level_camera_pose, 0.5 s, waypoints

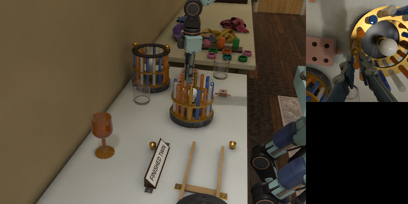R 145 524 1091, 0 100 0, 15 0 -99, 12. Base. Camera 669, 0 51 86, 100 0 0
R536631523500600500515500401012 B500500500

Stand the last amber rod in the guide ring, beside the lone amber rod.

R536631523500600500515500401025
